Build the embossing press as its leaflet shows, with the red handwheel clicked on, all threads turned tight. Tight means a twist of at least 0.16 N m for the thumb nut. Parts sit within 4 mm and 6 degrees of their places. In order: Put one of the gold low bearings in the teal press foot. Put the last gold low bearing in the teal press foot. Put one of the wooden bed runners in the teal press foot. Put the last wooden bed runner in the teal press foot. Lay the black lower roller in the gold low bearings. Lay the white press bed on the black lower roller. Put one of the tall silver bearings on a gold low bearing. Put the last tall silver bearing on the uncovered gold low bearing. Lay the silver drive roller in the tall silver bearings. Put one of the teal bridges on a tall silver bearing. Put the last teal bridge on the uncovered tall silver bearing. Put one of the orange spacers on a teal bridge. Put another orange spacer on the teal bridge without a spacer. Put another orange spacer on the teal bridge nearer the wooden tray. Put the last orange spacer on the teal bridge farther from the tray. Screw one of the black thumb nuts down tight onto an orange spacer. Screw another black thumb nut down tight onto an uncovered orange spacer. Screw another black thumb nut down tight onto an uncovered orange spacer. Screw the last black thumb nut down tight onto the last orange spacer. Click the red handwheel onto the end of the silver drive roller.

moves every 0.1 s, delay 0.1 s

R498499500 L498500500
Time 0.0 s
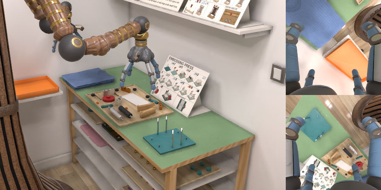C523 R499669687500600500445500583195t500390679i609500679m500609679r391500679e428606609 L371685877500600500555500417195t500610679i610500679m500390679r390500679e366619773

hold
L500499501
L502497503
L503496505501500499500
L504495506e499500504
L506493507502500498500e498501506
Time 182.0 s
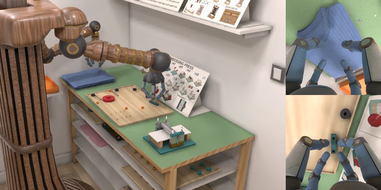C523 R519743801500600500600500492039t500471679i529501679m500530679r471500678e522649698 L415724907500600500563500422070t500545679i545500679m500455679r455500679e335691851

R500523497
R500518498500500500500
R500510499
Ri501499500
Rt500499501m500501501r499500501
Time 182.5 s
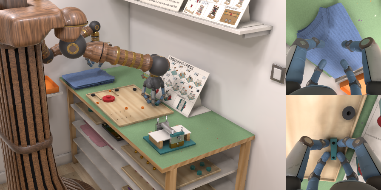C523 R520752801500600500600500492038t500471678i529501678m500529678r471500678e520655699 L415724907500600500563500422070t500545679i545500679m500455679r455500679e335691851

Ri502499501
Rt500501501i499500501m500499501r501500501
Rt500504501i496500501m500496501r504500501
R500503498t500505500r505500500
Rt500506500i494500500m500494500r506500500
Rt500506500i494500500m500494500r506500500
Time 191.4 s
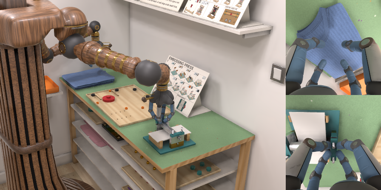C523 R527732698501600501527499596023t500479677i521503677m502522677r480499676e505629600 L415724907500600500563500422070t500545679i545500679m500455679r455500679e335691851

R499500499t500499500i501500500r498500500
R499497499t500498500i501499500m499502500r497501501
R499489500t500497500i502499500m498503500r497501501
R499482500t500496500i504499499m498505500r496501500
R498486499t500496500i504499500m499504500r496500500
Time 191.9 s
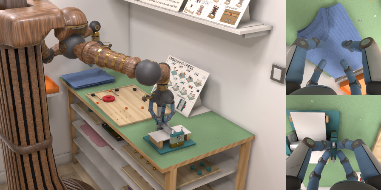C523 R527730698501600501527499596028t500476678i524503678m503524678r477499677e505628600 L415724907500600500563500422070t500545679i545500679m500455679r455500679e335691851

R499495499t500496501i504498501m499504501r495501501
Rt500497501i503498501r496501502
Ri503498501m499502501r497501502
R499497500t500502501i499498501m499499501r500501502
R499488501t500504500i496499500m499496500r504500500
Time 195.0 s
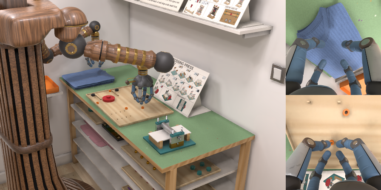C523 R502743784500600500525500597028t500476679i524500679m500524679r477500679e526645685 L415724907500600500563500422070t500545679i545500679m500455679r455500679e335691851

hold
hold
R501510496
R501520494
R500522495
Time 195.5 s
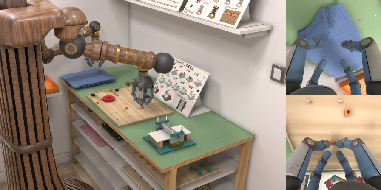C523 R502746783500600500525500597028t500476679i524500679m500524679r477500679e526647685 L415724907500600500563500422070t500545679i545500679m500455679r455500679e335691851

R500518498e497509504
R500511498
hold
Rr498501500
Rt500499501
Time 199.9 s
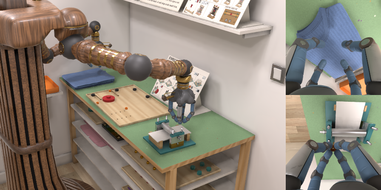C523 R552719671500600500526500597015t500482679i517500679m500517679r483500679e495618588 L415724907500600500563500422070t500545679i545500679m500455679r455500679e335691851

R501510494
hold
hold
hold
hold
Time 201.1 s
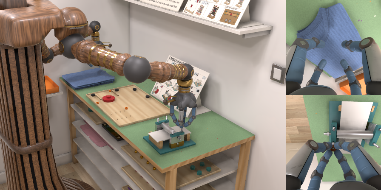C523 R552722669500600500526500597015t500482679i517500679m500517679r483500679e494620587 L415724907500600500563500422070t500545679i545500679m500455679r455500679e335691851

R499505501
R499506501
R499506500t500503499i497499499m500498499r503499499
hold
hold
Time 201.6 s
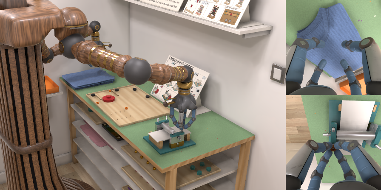C523 R552725669500600500526500597015t500483679i517500679m500517679r483500679e495622588 L415724907500600500563500422070t500545679i545500679m500455679r455500679e335691851

hold
R499505500t500505497i493499496m500493497r507500497
R499511500t500508495i489499493m500489494r511500494
R499512500i488499493
R499509500i490499494
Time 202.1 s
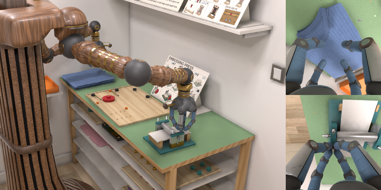C523 R552729669500600500526500597013t500483678i516499678m500516678r483500679e495624588 L415724907500600500563500422070t500545679i545500679m500455679r455500679e335691851

R499505500
Ri490500495
hold
hold
R499498499t500504498i495500497m500495497r505500497
Rt500500501i500500499m500499500r501500500
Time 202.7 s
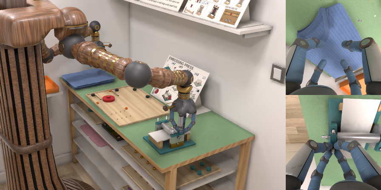C523 R552731669500600500526500597013t500483678i516499678m500516678r484500678e495626588 L415724907500600500563500422070t500545679i545500679m500455679r455500679e335691851

R499497500t500499500i501500500m500501500r499500500
R498494500t500498500i501500500m500502500r499500500
R498486500t500498499i502500500r498500500e501490500
R498478502t500497500i503500500m500503500r497500500e502485501 Le502499501
R492473511500498500500t500496500i505500500m500506500r495500500e504485503
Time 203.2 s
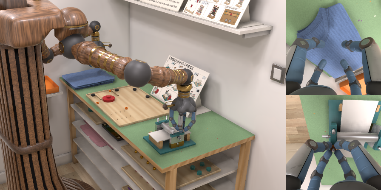C523 R552728669500600500526500597017t500481679i518500678m500518678r482500679e495624588 L415724907500600500563500422070t500545679i545500679m500455679r455500679e335692851

R484473521500497500500t500496500i505500500e507485507
R475484534500495500500e513494513
R469494544500494500500r498500500e520500521
R466500548500494501500e523503525
R466502548500493501500e525505528
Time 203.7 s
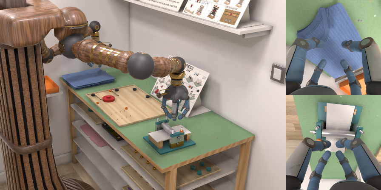C523 R542717683501600500519500598028t500476678i524500678m500524678r477500679e499618593 L415723907500600500563500422070t500545679i545500679m500455679r455500679e335690851

R466502547500493500500e525508531
R466502547501494500500e526507534
R465506547501494501500
R467505547500493501500
R467506547500493500500
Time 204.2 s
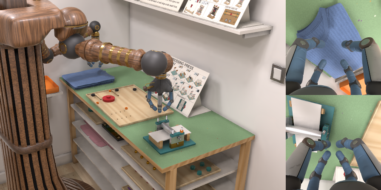C523 R525719708500600500508500600028t500476678i524500678m500524678r476500679e513621610 L415724907500600500563500422070t500545679i545500679m500455679r455500679e335691851

R467507547501493500500e522514548
R466509546501494500500e520514551
R467510546501494500500e518515554
R467511546501493500500e515516556
R468510546501493500500e511517557
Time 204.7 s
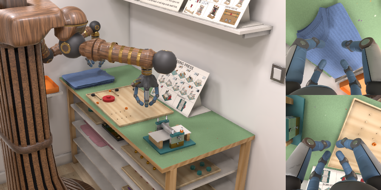C523 R505725737500600500494500600028t500476678i524500678m500524678r476500679e525629638 L415724907500600500563500422070t500545679i545500679m500455679r455500679e335691851

R467511546500494500500e508518559
R466511545500494500500e505516558
R467511545501494500500e500516559
R468512545501494500500e497515557
R470515542501494500500e493517554
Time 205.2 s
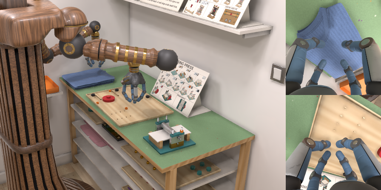C523 R489730761500600499483501599028t500476678i524500678m500524678r476500679e528638671 L415724907500600500563500422070t500545679i545500679m500455679r455500679e335691851

R474518536501494500500e491518545
R483521521e492516528
R493520508e496513509
R499512500
hold
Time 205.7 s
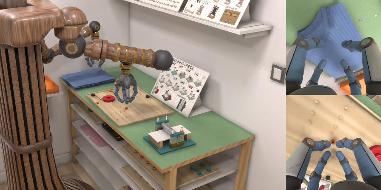C523 R475742780500600499474501597028t500476678i524500678m500524679r476500679e525646692 L415724907500600500563500422070t500545679i545500679m500455679r455500679e335691851

hold
hold
hold
hold
hold
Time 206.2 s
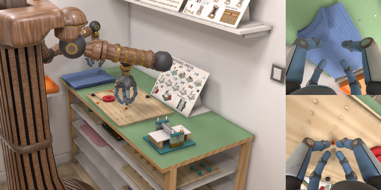C523 R476743780500600500474500597028t500476678i524500678m500524679r476500679e524647691 L415724907500600500563500422070t500545679i545500679m500455679r455500679e335691851

R501500498
hold
R500499498
hold
hold
R500510499501499500500
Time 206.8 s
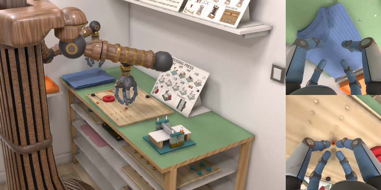C523 R476743779500600500474500597028t500476678i524500678m500524679r476500679e525647691 L415724907500600500563500422070t500545679i545500679m500455679r455500679e335691851

R500521499
R500523499
R500518499500500500500
R500509499
hold
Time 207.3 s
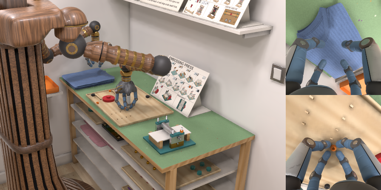C523 R476752780500600500474500596027t500476678i524500678m500524678r477500678e523652691 L415724907500600500563500422070t500545679i545500679m500455679r455500679e335691851

R499502498t500499501i501501501
hold
Rt500501501i499501501m500499501r501500501
Rt500504501i496500501m500496501r504500501
hold
Rt500505500i495500500m500495500r506500500
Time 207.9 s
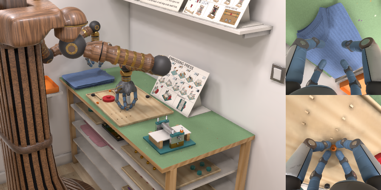C523 R476752779500600500474500596023t500479679i522500679m500522679r478500679e523652691 L415724907500600500563500422070t500545679i545500679m500455679r455500679e335691851

Rt500506500i494500500m500494500r506500500
Ri494500500m500494500r506500500
Rt500505500i494500500m500494500r506500500
Rt500503498i497500498m500497498r503500498
Ri496501497m500495497r504500497
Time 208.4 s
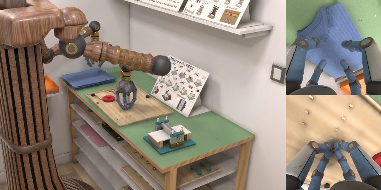C523 R476751780500600500474500596013t500484680i517500680m500517680r484500680e523652691 L415724907500600500563500422070t500545679i545500679m500455679r455500679e335691851

hold
Rm500496498
hold
R500501498
R500492498e502493501
R500482498e503487502
R501471496i496500498e504484499
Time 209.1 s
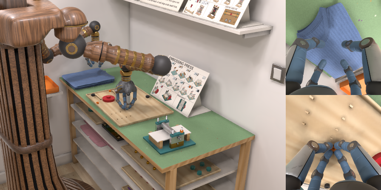C523 R476750779500600500474500596013t500484679i517500679m500517679r484500679e523651691 L415724907500600500563500422070t500545679i545500679m500455679r455500679e335691851

R503466492e506481492
R509466482e508479481
R515468472e509479468
R520473462e508480457
R524478455e505481451
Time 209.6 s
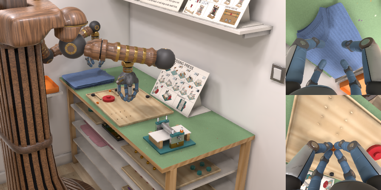C523 R480733772500600501474499596013t500484679i516500679m500517679r484500679e527640681 L415724907500600500563500422070t500545679i545500679m500455679r455500679e335691851

R526482452e502483446
R526484452e499482444
R526486452e495483445
R527487452e491484447
R526489452e488484447
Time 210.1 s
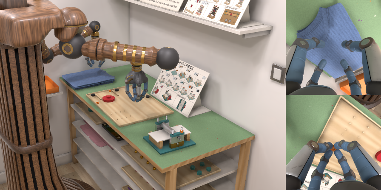C523 R494723747500600501474499596013t500484679i516500679m500517679r484500679e528629650 L415724907500600500563500422070t500545679i545500679m500455679r455500679e335691851

R526491451e485483448
R526493451e482485449 Le502499502
R527493452e479488451
R527496451e477487456
R526499451e475490457
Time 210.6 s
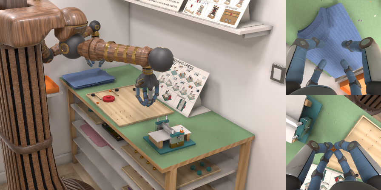C523 R508718723500600501473499596013t500484679i516500679m500517679r484500679e518620619 L415723907500600500563500422070t500545679i545500679m500455679r455500679e335691851

R525499453e475492462
R523501458e478494470
R515508471e487498483
R507513485e495506493
R503509495
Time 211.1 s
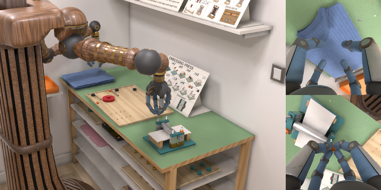C523 R522720697500600501473499596013t500484679i516500679m500517679r484500679e504617599 L415723907500600500563500422070t500545679i545500679m500455679r455500679e335691851

hold
R498499500
hold
hold
hold
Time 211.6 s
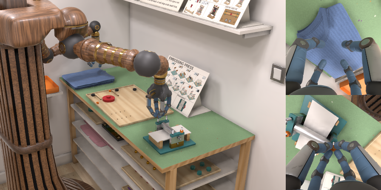C523 R523722695500600500474500596013t500484679i516500679m500517679r484500679e504618598 L415724907500600500563500422070t500545679i545500679m500455679r455500679e335691851

hold
R499500500
hold
R498499500
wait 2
R499503499
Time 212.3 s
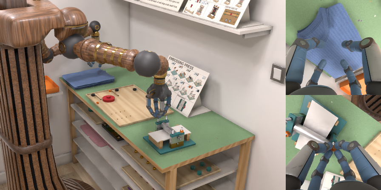C523 R523722695500600500474500596013t500484679i516500679m500517679r484500679e504618598 L415724907500600500563500422070t500545679i545500679m500455679r455500679e335691851

R498506499
R498507500
R499506500
Ri496499498m500495497
hold
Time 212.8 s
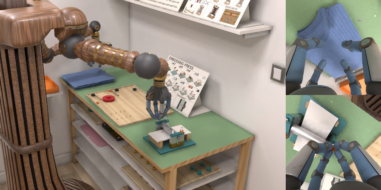C523 R523725695500600500474500596013t500484679i516500679m500517679r484500679e504620598 L415724907500600500563500422070t500545679i545500679m500455679r455500679e335691851

hold
R499505499t500506497i492500496m500492496r508500496
R499511499t500509496i488500494m500488494r512500494
R499512500m500488493r512500493
R499509500
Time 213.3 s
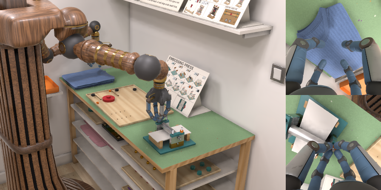C523 R523728695500600500474500596012t500485679i516499679m500516679r485500679e504622598 L415724907500600500563500422070t500545679i545500679m500455679r455500679e335691851

R499505500
Rt500508495i488501493r511500494
hold
hold
R499499499t500504498i494500497m500494497r506500497
R499498499t500500501i500500501m501500500r501500500
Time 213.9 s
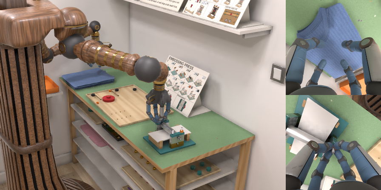C523 R523730695500600500474500596011t500485679i516499679m500516678r485500678e505624599 L415724907500600500563500422070t500545679i545500679m500455679r455500679e335691851

R499497499t500499500i501500500m500501500r499500500
R499495499t500499500i501500500m500501500r498500500
R499487500t500498499i502500499m500502499r498500499
R498478502t500497499i503500499m500503499r497500499e502484503 Le503499501
R492473512500501500500t500491500i508500500m500509500r492500500
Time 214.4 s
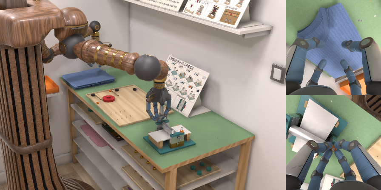C523 R523726695500600500474500596016t500482679i518499679m501518678r482500678e504622598 L415723907500600500563500422070t500545679i545500679m500455679r455500679e335691851

R485474526500503500500t500492500i508501500m499508501
R478484540500504500500r494500501
R473495549500505500500e531509546
R471501553500505501500e532511553
R470501553500505501500e529513557
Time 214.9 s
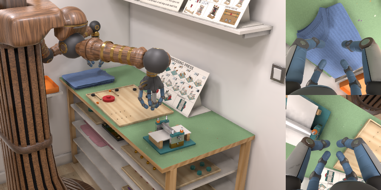C523 R512717715500600500481500598033t500474679i526500679m500526679r475500679e514619611 L415723907500600500563500422070t500545679i545500679m500455679r455500679e335690851

R470501552500505500500e525517558
R471502551501505500500e521514558
R470504551501506500500
R471504552500506500500
R471505552501505500500
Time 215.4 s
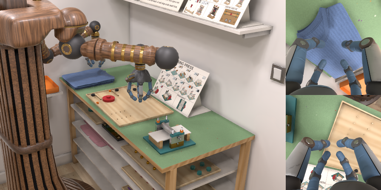C523 R496719745500600499491501600033t500474679i526500679m500526679r474500679e527626644 L415724907500600500563500422070t500545679i545500679m500455679r455500679e335691851

R471506551501505500500e504516563
R471507550501505500500e500513563
R471507551501505500500e496512563
R471508551501505500500
R472508550501505500500
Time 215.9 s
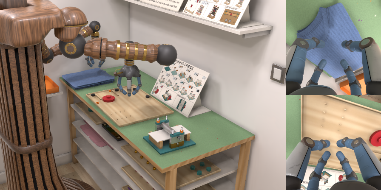C523 R480723774500600499502501600033t500474679i526500679m500526679r474500679e528634680 L415724907500600500563500422070t500545679i545500679m500455679r455500679e335691851

R472508550501505500500e485514556
R472508550502505500500e482510555
R472507551502505499500e479508554
R472507550501505500500e475510553
R472508550501505500500e472511550
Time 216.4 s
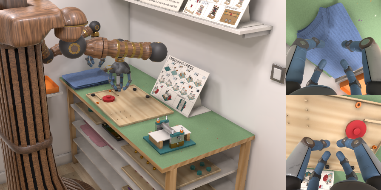C523 R464728803500600499512501599033t500474679i526500679m500526679r474500679e519641713 L415724907500600500563500422070t500545679i545500679m500455679r455500679e335691851

R473508551502505500500e470508548
R473508551502505500500e467508546
R473508550502505499500e464508544
R474510548502505499500e462508541
R477513543502504500500e462508537
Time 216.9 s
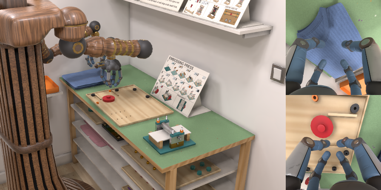C523 R448734832500600499522501598033t500474679i526500679m500526679r474500679e500645741 L415724907500600500563500422070t500545679i545500679m500455679r455500679e335691851

R486517527502503500500
R495519512
R501512503
hold
hold
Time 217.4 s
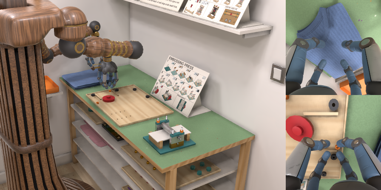C523 R442742843500600499526501597033t500474679i526500679m500526679r474500679e488650752 L415724907500600500563500422070t500545679i545500679m500455679r455500679e335691851

hold
hold
hold
R500499498
hold
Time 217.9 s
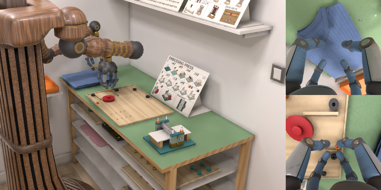C523 R442742843500600500526500597033t500474679i526500679m500526679r474500679e488650751 L415724907500600500563500422070t500545679i545500679m500455679r455500679e335691851

R500499498
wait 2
Rt500502499i498500499m500497499r503500499
Rt500508496i489500494m500488494r512500494
Rt500502499i497500499m500497499r503500499
Rt500507497i489500495m500490495r511500495
Rt500511494i483500491m500484490r517500490
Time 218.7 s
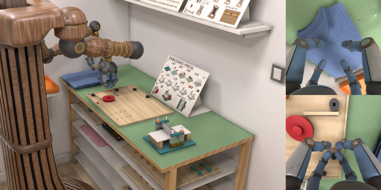C523 R442742843500600500526500597021t500479676i520500675m500519676r482500676e488650751 L415724907500600500563500422070t500545679i545500679m500455679r455500679e335691851

Rt500515492i479500488m500479487r521500487
R501504499t500493504i511500506m500511506r488500506
R502513499
R502518499
R502517499t500496502
